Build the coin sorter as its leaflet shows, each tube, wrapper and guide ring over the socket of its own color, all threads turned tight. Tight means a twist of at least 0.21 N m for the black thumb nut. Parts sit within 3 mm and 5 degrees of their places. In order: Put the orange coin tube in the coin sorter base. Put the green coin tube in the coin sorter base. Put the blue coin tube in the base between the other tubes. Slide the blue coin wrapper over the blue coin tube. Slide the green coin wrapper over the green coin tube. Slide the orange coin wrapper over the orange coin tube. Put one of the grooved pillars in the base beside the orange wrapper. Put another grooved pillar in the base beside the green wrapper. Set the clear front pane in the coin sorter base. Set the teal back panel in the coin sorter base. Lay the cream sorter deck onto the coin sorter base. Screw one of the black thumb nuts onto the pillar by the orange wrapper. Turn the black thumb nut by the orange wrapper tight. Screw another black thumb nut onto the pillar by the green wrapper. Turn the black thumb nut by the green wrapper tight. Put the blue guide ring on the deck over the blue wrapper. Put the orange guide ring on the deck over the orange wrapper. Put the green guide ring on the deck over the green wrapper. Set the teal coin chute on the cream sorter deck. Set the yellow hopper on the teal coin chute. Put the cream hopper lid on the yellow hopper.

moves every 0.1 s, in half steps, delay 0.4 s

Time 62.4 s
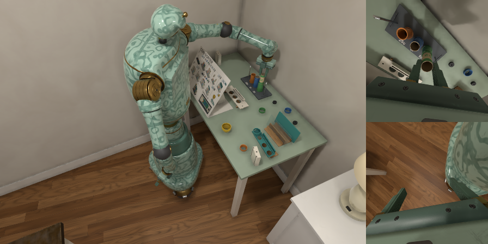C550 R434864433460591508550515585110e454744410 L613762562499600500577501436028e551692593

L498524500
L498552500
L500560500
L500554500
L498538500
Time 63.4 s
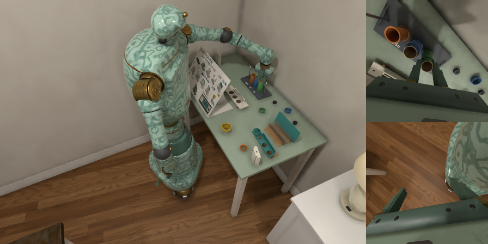C550 R434864433460591508550515585110e454744410 L613777563499600500577501436028e551699589

hold
L500502500
hold
hold
hold
hold
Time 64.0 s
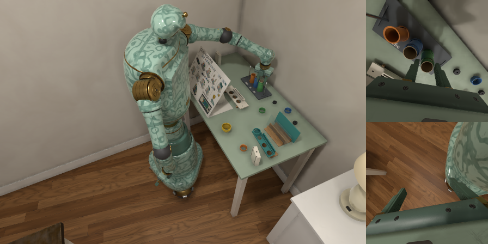C550 R434864433460591508550515585110e454744410 L613778563500600500577500436038e551699589

L500482500
L498462500e502476516
L497442507e500466525
L496428511e497462530
L498410509
L499398502
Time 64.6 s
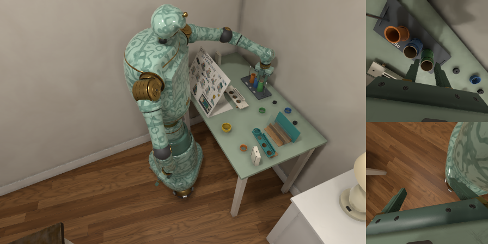C550 R434864433460591508550515585110e454744410 L614775562500600500577500436038e550699589

L501392496
L503394493
L501408494
L499430494
L499460496
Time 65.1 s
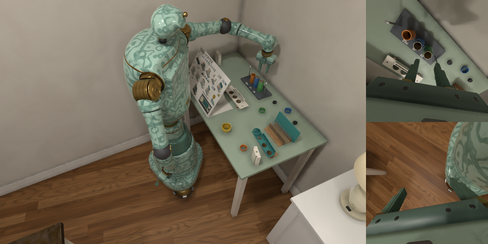C550 R434864433460591508550515585110e454744410 L613752564500600500577500436038e550688597

hold
L500500500
hold
B500499501
B497494510
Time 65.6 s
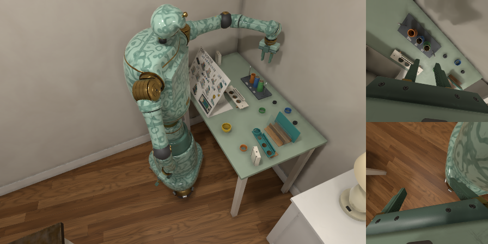C550 R434864433460591508550515585110e454744410 L613733563500600500577500436038e550679598

B491484525
B487475539
B484469548
B484468550
B486472544
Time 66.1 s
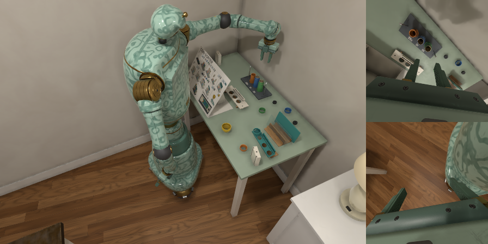C550 R434864431459591507548515586110e455744409 L611734565500600500578500438038e549679598

B490481530
B495491514
B495493511
B489488523
B482479539
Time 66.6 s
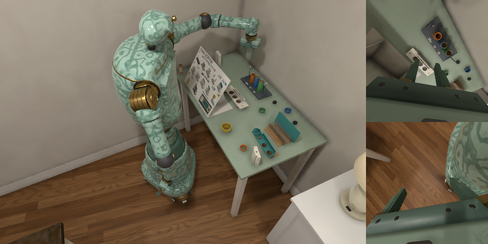C550 R434864416459591500533515593110e459744398 L586733577500600500587500452038e520679600

B478473549
B478471550
B481475544
B486482532
B493492515
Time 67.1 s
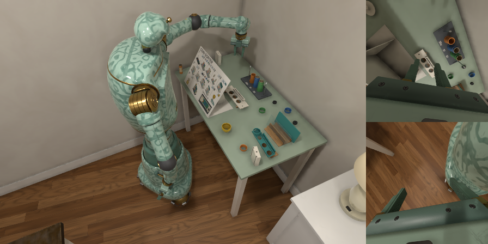C550 R434864409459591496524515596110e461744393 L570734585500600500592500460038e503679600

hold
hold
hold
hold
hold
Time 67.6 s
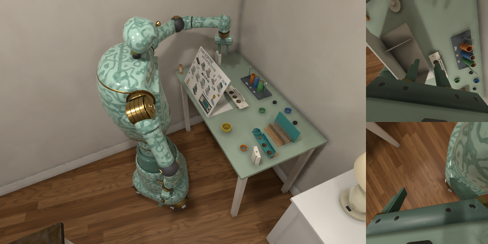C550 R435864400460591491512515598110e464744387 L548733590500600500596500472038e477679598

hold
hold
L500480500
L498458500
L498440500
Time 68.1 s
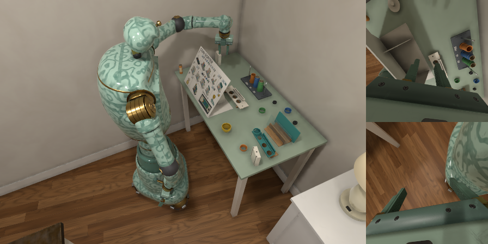C550 R435864400460591491512515598110e464744387 L549734590500600500596500471038e478679598

L498434500
L500440500
L500456500
L500476500
hold
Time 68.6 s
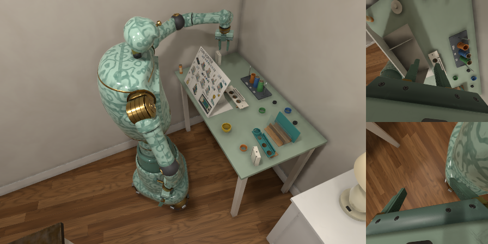C550 R435864400460591491512515598110e464744387 L549724590500600500596500471038e478676598

hold
hold
B500497501
B500487505
B500475510
L499496492 B499463514
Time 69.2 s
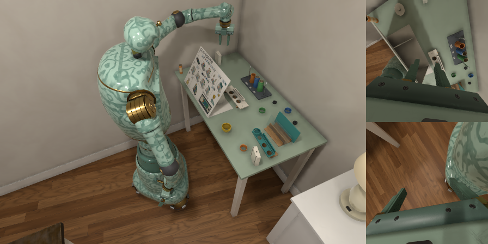C550 R435864400460591491512515598110e464744387 L549716590500600500596500471038e478671598

B499456517
B500454518
B500457517
B500464514
B500474510
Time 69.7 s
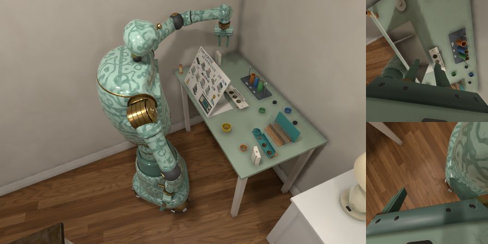C550 R438864391460591490510515598110e467744378 L547716584500600500597500474038e476671589

B500487505
hold
hold
hold
hold
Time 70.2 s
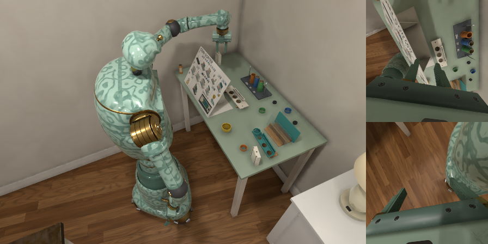C550 R445864370461591488504515599110e474744359 L543716569500600500598500480038e471671571

L470500504
L440506517
L417518529500498500500
L408530535502496501500
L407538539504494501500
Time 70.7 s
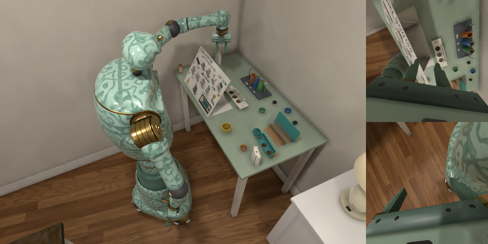C550 R445864370461591488504515599110e475744359 L542716569500600500598500480038e471671570

L410546542504494501507
L413550547504494499500
L418554550506494500500
L423556554506492502500
L427558555504492501500
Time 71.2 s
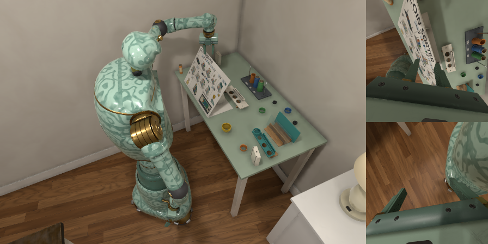C550 R445864370461591488504515599110e475744359 L521722577500600502598500482038e450674579

L430560558504494499500
L434562561506494500500
L439562564506494500500
L443564565506494500500
L448564569506494500500
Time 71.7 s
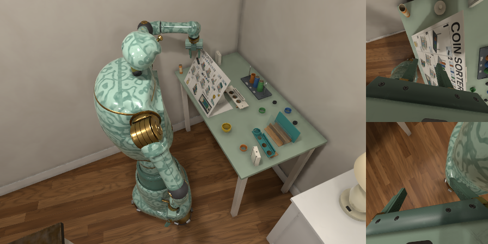C550 R445864370461591488504515599110e475744359 L499738590500600507599501489045e428675581

L452564572506494500500
L457566573504494499500
L464566573504494499500
L476560560504496499500
L486548546
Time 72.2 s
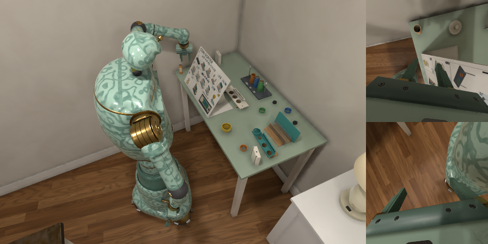C550 R445864370461591488504515599110e475744359 L483755608499599512600501495045e419674581

L494526523
L498508506
hold
hold
hold
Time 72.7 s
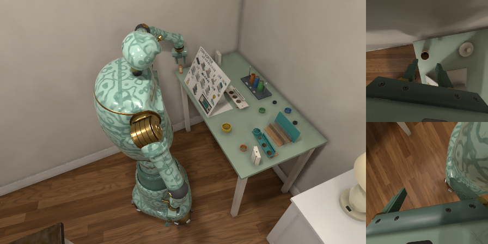C550 R445864370461591488504515599110e475744359 L474772626499599515600501499045e425679581

L495514503
L490528506
L495534505
L497530505
L499518502
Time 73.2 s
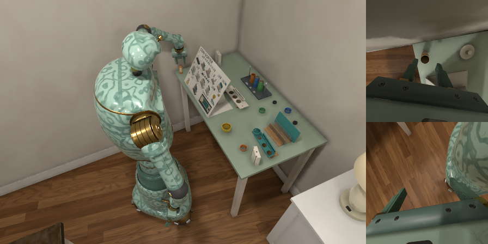C550 R445864370461591488504515599110e475744359 L474774627500599515600501499045e426680581

hold
hold
L500498500500500500497
hold
hold
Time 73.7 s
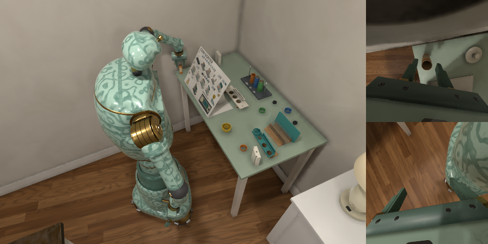C550 R445864370461591488504515599110e475744359 L472781628499599515600501499045e430683581

L500500500500500500497
hold
L498500499500500500497
hold
L501498498500500500497
hold
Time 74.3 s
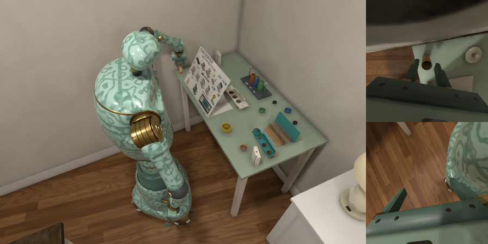C550 R445864370461591488504515599110e475744359 L472781628499599515600501499039e430683581

L500498500500500500497
hold
L500500500500500500497
L500500500
L500500500500500500497
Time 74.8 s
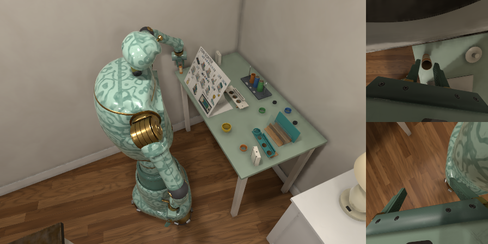C550 R445864370461591488504515599110e475744359 L472781628499599515600501499033e430683581

hold
hold
hold
hold
L498494499
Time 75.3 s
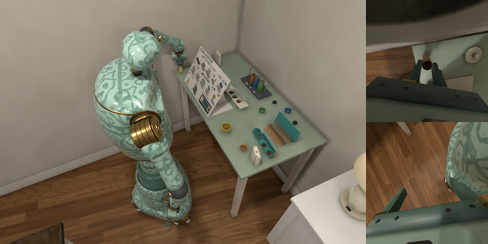C550 R445864370461591488504515599110e475744359 L472781628499599515600501499025e430683581

L501484498
L505462489500504500500
L509442475500506500500
L514424462498508499500
L521414452498510499500
L527410447500512500500
L529410446499512502500
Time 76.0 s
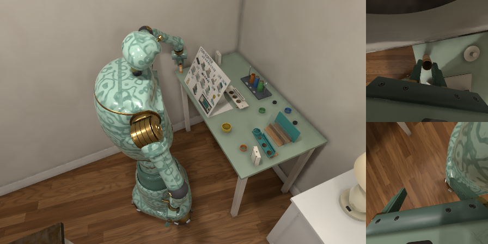C550 R445864370461591488504515599110e475744359 L473777627500599515600501498025e427681581

L531412446498510501500e480490499
L535414445498510499500e488496499
L541414447498512499500e502498501
L545414448498512501500e516500502
L551418448498512501500
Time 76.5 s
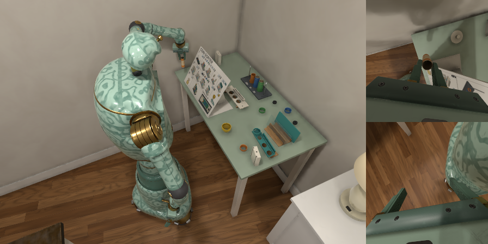C550 R445864370461591488504515599110e475744359 L479754614501599515599501488025e417673580

L557422449498512499500
L563426451498512499500
L567430452499510502500
L575436452499510502500
L581442454500512500500
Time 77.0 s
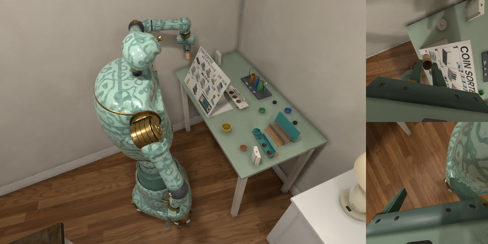C550 R445864370461591488504515599110e475744359 L490730600503599515597501477025e418672580

L584450456500512500500e591490492
L588456458500512500500
L593462457500512500500
L593470457500510500500
L594474457501510498500
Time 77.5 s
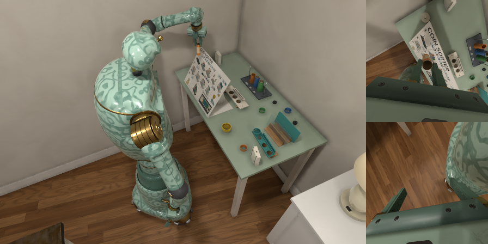C550 R445864370461591488504515599110e475744359 L510712588504599514594501467025e437673581

L592480459501512498500
L580486464501510498500
L562492471501508498500
L533498484
L509500496
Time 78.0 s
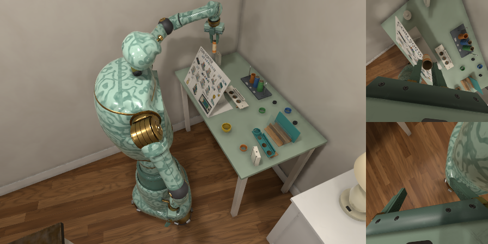C550 R445864370461591488504515599110e475744359 L535702576505599513590501457025e464669574

hold
hold
L500500500
hold
B501501499
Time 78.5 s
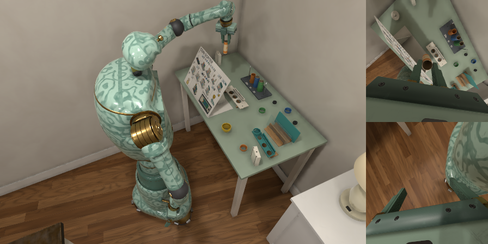C550 R445864370461591488504515599110e475744359 L549700570506599513588501452025e477668566

B505505497
B509510493
B514515489
B519519485
B523523482
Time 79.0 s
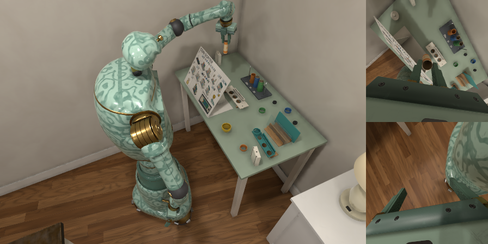C550 R445864370461591488504515599110e475744359 L550700570507599513588500452025e477668566

B525526480
B528528479
B529529478
B529529477
B529528478
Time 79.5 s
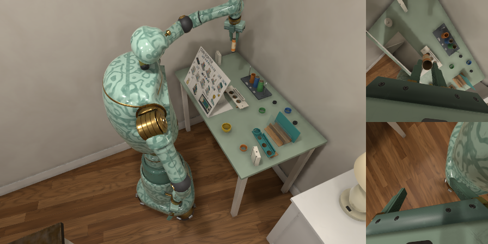C550 R450864381460591490509515598110e478744367 L564700575508599512585500447025e490668574

B528527479
B525525480
B522522483
B518519486
B513514489
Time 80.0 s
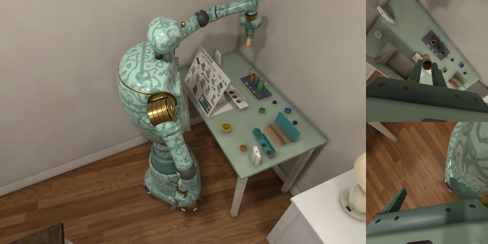C550 R458864397459591493517515597110e485744381 L588700581508599512580500440025e514668586

B509509493
hold
hold
hold
hold
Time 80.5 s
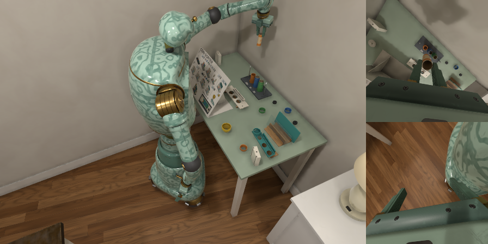C550 R464864408459591496523515596110e490744391 L605700584509599511577500436025e532668593

hold
hold
hold
L498524500
L498552502
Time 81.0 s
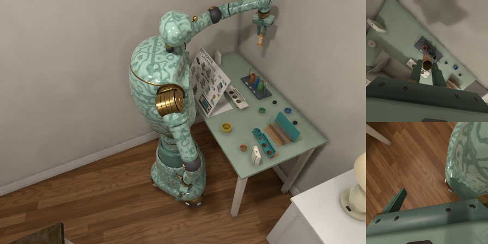C550 R464864408459591496523515596110e491744391 L605700584509599511576500436025e533668594

L500576504
L500588504
L498594504
L496594502
L498594502
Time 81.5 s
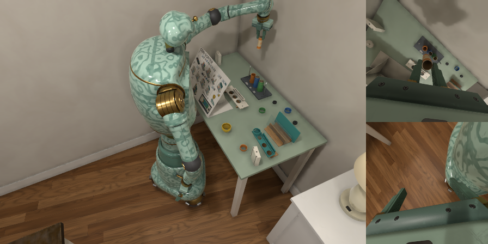C550 R464864408459591496523515596110e491744391 L605708584509599511577500436025e533671595

L498594504
L498594504
L498590504
L498576502
L498556502
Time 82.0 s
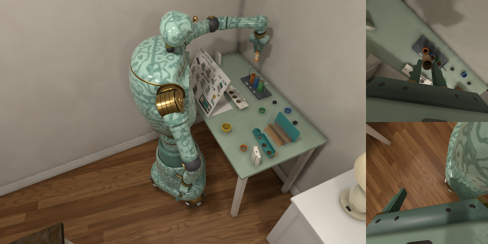C550 R464864408459591496523515596110e491744391 L604734585509599511577501436025e530683597

L498530502
hold
hold
hold
hold
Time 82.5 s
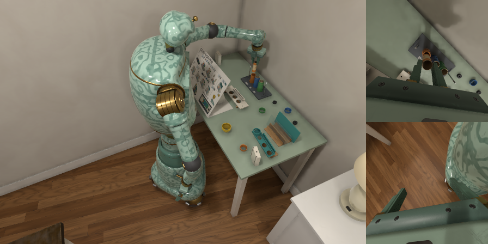C550 R464864408459591496523515596110e491744391 L604755586509599511577501436025e529693595

hold
L500498498
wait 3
L500508500
L502518500
L502524500
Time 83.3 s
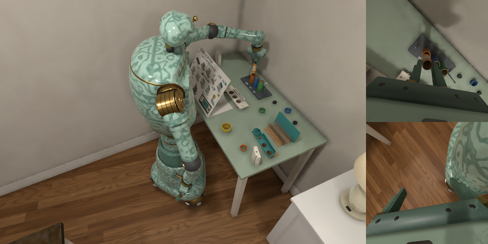C550 R464864408459591496523515596110e491744391 L604755585509599511577500436025e529693595

L500522500
L500516502
L500510502
L500510500
L500510498
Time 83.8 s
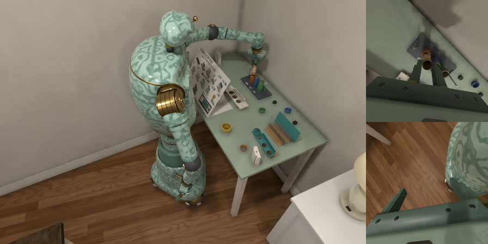C550 R464864408459591496523515596110e491744391 L605759585509599511577500436025e530695594

hold
L498500500
hold
hold
L498526500502500500500
